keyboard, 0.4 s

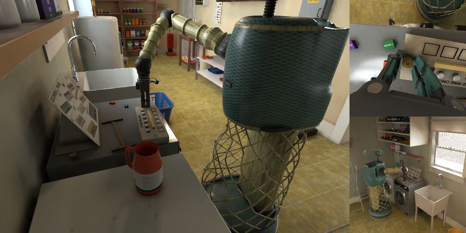R -170 513 1121, 0 100 1, 12 1 -99, 33. Base. Camera 573, 0 47 88, 100 -1 0

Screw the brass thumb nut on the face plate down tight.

> q43
